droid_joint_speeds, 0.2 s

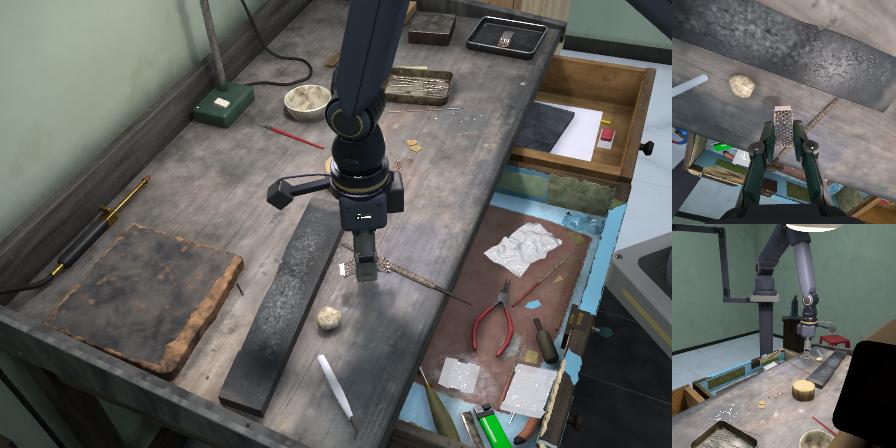R joints -23 58 7 109 -24 14 -24, 446 184 770, 0 0 -100, 96 -29 0, 22. Camera -77 365 1373, 69 -20 -69, -34 -94 -8

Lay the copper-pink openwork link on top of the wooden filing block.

[0.52, -0.04, 0.30, -0.52, -0.02, 0.63, -0.40, 0.88]
